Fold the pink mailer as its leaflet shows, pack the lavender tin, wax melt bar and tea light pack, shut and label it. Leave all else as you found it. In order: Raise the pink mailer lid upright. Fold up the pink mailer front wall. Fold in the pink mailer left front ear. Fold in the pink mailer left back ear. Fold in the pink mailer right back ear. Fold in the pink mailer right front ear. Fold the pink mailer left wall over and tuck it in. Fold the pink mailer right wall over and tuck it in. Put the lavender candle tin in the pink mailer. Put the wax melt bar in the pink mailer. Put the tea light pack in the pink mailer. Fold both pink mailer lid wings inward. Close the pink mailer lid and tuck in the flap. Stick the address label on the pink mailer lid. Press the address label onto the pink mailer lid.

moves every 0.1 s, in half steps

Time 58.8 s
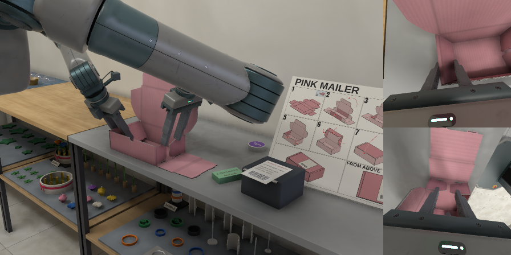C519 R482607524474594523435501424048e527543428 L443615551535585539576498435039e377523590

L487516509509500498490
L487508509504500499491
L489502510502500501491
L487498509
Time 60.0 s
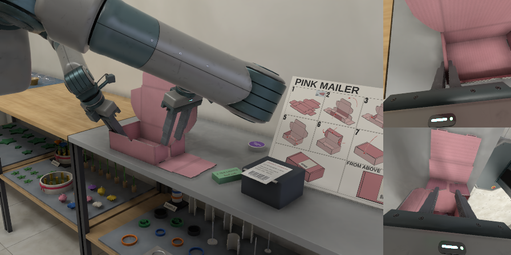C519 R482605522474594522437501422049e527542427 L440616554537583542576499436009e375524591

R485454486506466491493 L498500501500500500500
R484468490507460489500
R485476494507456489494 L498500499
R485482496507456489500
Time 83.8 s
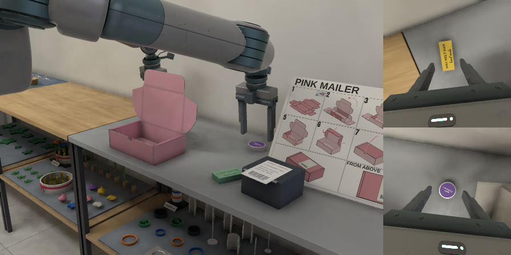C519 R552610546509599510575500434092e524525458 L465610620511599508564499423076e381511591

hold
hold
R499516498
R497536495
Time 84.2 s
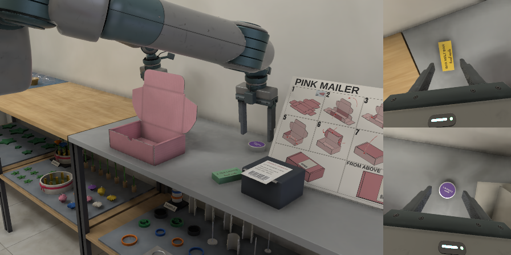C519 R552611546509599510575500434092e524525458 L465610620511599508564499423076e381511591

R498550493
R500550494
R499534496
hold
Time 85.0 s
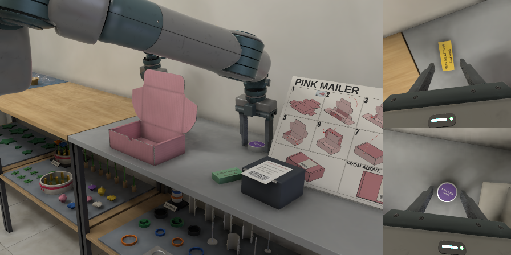C519 R553620545509599510575500434081e522530459 L465610620511599508564499423076e381511591

hold
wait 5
R497496497
hold
hold
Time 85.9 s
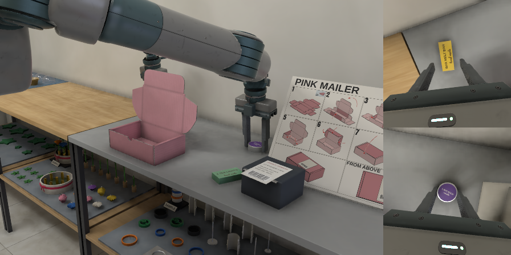C519 R552620545509599510575500434057e522530459 L465610620511599508564499423076e381511591

hold
R499450498
R493408494
R477388476
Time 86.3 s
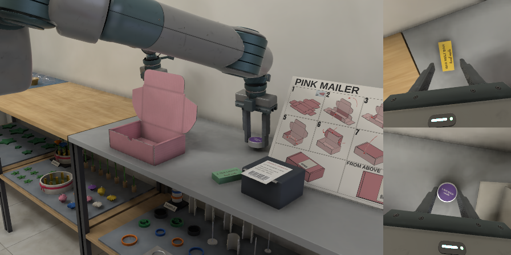C519 R552614545510599510575500434057e524527458 L465611620511599508564499423076e381511591

R453404451
R430438426
R417468412
R409488404499500502500
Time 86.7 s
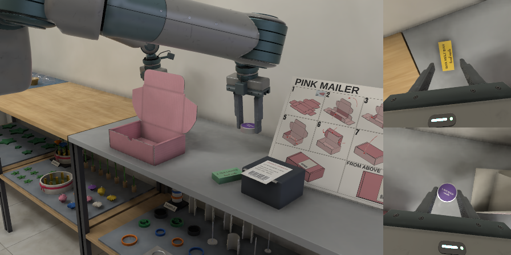C519 R542601535510599510575499434057e531520443 L465610620511599508564499423076e381511591

R405494403
R403494404
R400496408
R391496420
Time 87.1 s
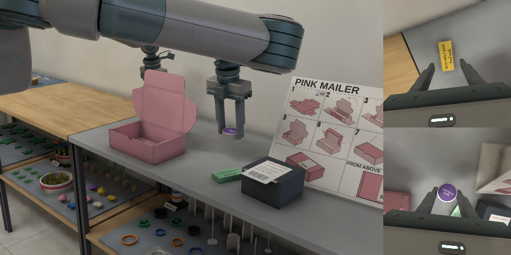C519 R528600520510599511575500434057e535520428 L465610620511599508564499423076e381511591

R384498439
R375498472
R375498505
R378498540
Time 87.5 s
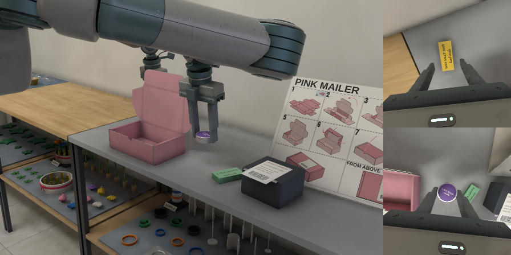C519 R505599511510599511575500434057e534523428 L465610620511599508564499423076e381512591

R384498565
R392498579
R395498584
R399498585
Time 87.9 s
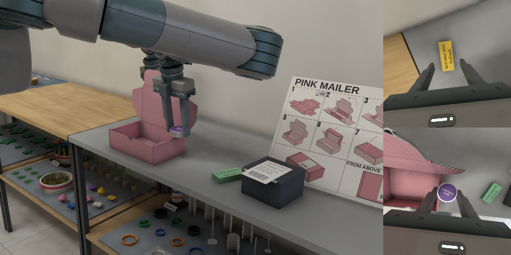C519 R486599524509599510575500433057e528527448 L465611620511599508564499423076e381512591

R399498585
R399498587
R404498582
R433496557
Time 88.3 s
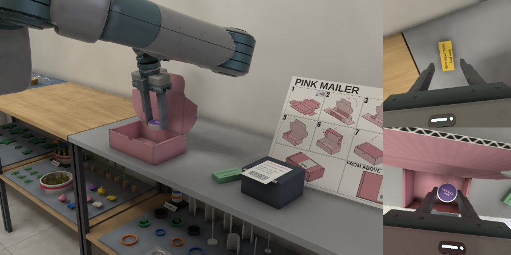C519 R468599540509599510575499433057e517529469 L465610620511599508564499423076e381511591

hold
hold
hold
hold
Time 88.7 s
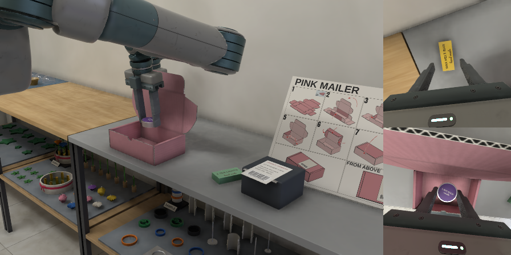C519 R464599543509599510575500434057e514529473 L465610620511599508564499423076e381511591

hold
hold
R501500498
hold
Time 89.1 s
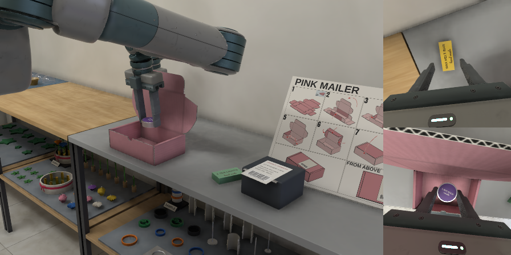C519 R464599543509599510575500434057e514530473 L465610620511599508564499423076e381511591

hold
hold
R503532503
R506566508
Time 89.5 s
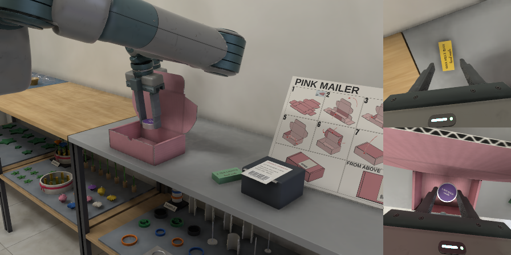C519 R465602544509599510575500434057e514530473 L465610620511599508564499423076e381511591

R508588510
R506586510502498501500
R502570507
R501550502502498501513
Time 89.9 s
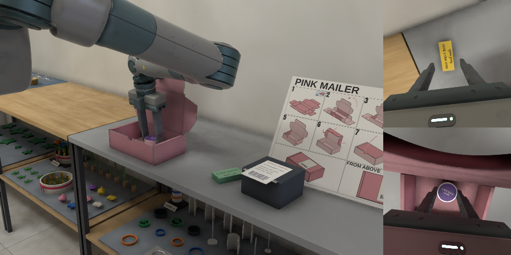C519 R466617546509599510575500434059e511538472 L465610620511599508564499423076e381511591

R500528500
hold
hold
hold
hold
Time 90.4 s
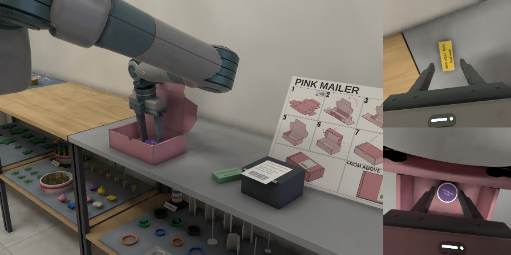C519 R466620546509599511575501434070e511540471 L465610620511599508564499423076e381511591

R499454496 L499516498502500501500
R498412493 L501536498
R501380490 L501550498502502501500
R509384480500504500500 L502550499
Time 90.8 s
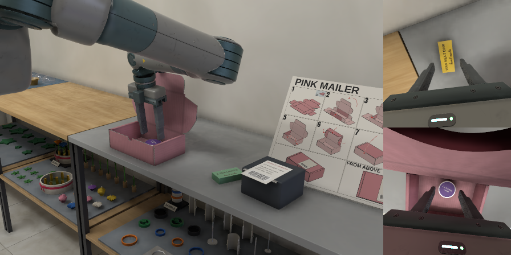C519 R466608545509599511575501434070e513534472 L465616620511599509563500423076e383515590

R534416457498508499500 L502532499
R561454433498512499500 L501516496502500501463
R580484415498516499500e555492409
R588494409500518500503e552500398
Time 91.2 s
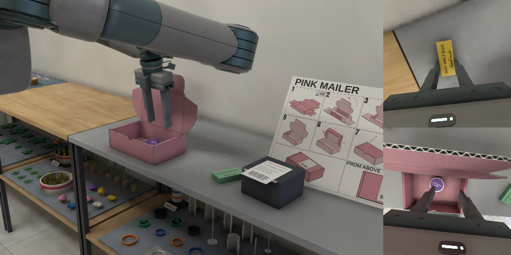C519 R473597538510599510572500431070e521527463 L465620621511599509563500422042e384518589

R588502409500518500500
R586508409500518500500
R585514411500518500500
R585518411498518499500
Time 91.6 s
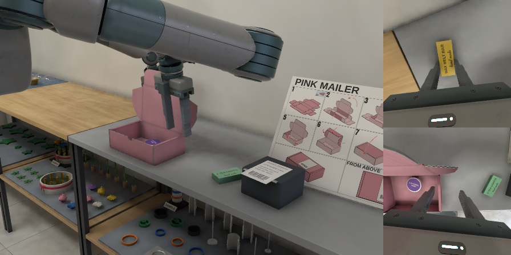C519 R490598520511599509563501422073e530527442 L466620620511599509563501422041e384518589

R585524413498516499500
R583530412498516499503
R582534414500516500500
R582536414500518500500
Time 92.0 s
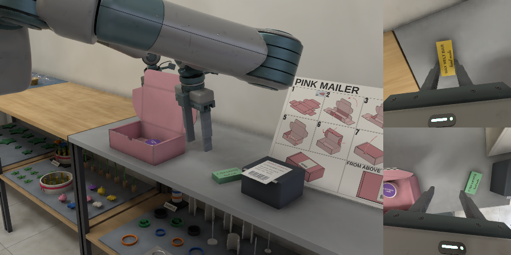C519 R506604505511599508554500416076e534527423 L466620620511599509563501422041e384518589

R582538416500518500500
R577536421501516498500
R552524443501512498500
hold
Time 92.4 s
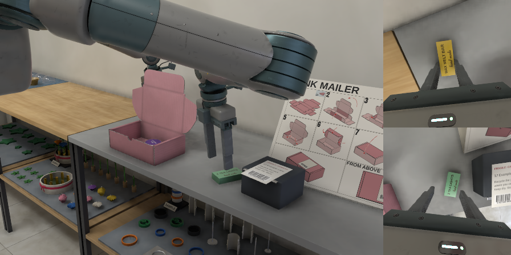C519 R519610491512599507546501411076e534526406 L466620620510599509563501423041e384518589

hold
R500498500
hold
R498498499
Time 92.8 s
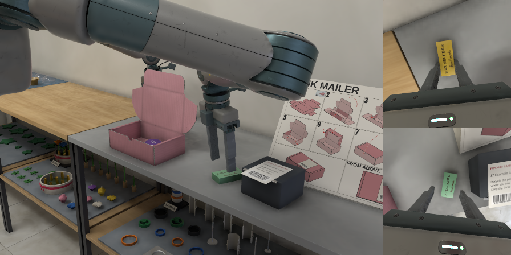C519 R520610490512599507545501411076e534526405 L466620620510599509563501422041e384518589

hold
L496496499
R496498501
hold
L496496499
hold
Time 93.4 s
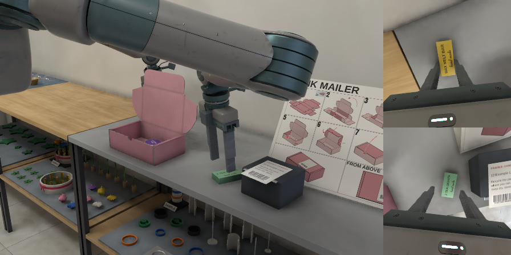C519 R520610490512599507545500411076e534526405 L465620620510599509563501423041e384518589

hold
L496452499e498472508
L495410497e483444516
L479382484e462420527
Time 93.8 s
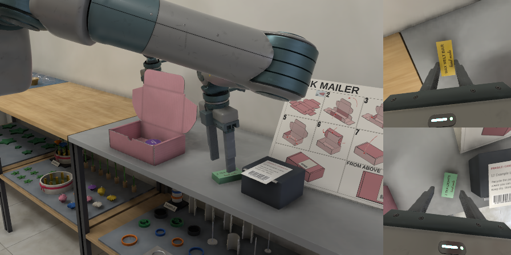C519 R520611490512599507545500411076e534526405 L465611620511599510563501423041e382513590

L459390467e447420530
L435412448498496499500
L418432435498496499500
L408448426498496499500
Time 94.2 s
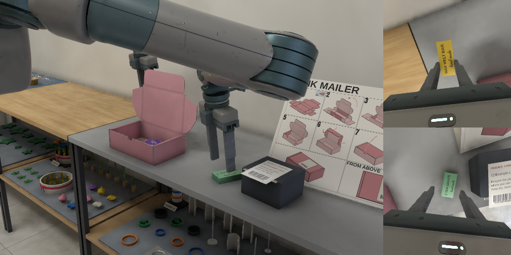C519 R520611490512599507545501411076e534526405 L454596611511599510565501424041e369500596

L404454423499496502500e414460519
L403456421498494501500e418458514
L403456419
L403456421498496501500
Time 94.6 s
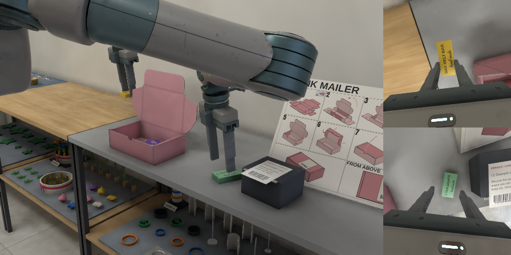C519 R520611490512599507545500411076e534526405 L437588597511599510567500425041e353492599

L403454421498496501500
L405456419499494502500
L409460414499494502500e434476499
L428470405500494500500e461480498
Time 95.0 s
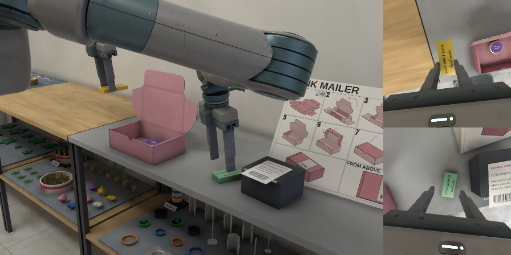C519 R520610490513599507545500411076e534526405 L423581585510599511569501427041e338487599

L451484394498494501500e496490499
L495508393498492501500e551506501
L536532400e597520501
L570548413499494502500e629532497
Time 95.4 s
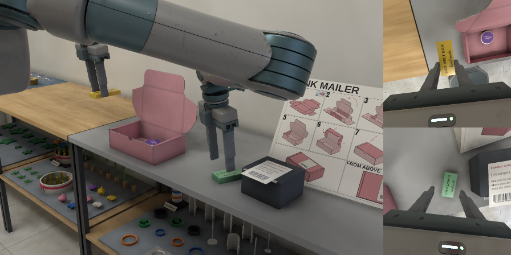C519 R520610490513599507545500411076e534526405 L422583565510599511572501430041e344487599

L586556423500494500500e637540488
L590556431e634548479
Re501498504 L592558433499496498500e627550473
L591556435498496499500
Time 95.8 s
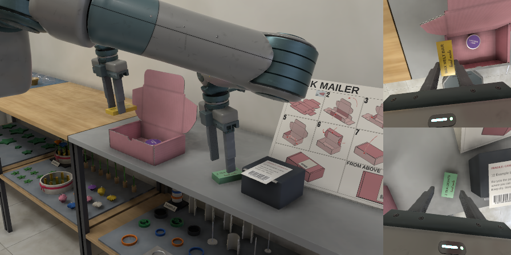C519 R520611490512599507545500411076e534527405 L438593553509599511574501433041e368495596

L588552440499496498500
L561538458501496498500
L528518478501498498500
hold
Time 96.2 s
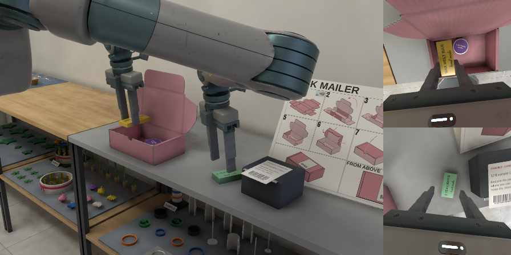C519 R520611490512599507545501411076e534526406 L448600546509599511575501434041e383501591

hold
hold
hold
hold
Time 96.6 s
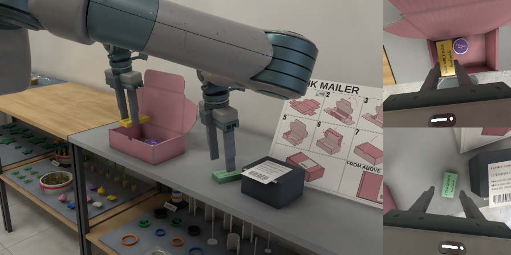C519 R520610490512599507545500411076e534526406 L448599547509599511575500434041e383501591

L500498500
L499498502
hold
hold
hold
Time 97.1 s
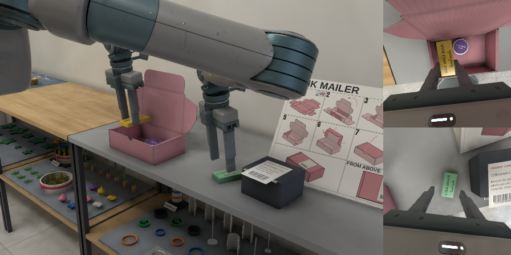C519 R520611490512599507545501411076e534526406 L449599547509599511575500434041e383501591

L499532504
L502566507e505544495
L504590507e511558490
L504588507
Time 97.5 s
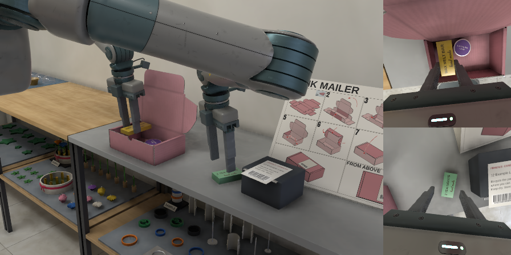C519 R520610490512599507545500411076e534526406 L449609548509599511575500434041e384507590

L501570504
L497550503500500500508
L498526501
L498512499
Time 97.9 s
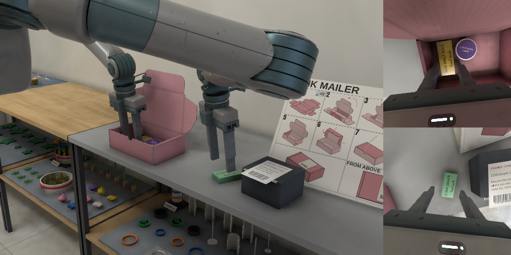C519 R520611490512599507545501411076e534526406 L450619549508599511575501434049e385515589

hold
hold
hold
R497516497 L497454497
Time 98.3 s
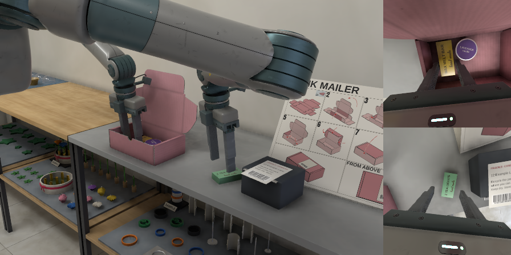C519 R520611490512599507545501411076e534526406 L450620549509599511575501434049e385515589

R497534495498502499500 L495410497e493438513
R498550491 L494380500499506498500e483418516
R498550493 L486384505499512498500e473418518
R497534495 L484412514497524495500e457434522
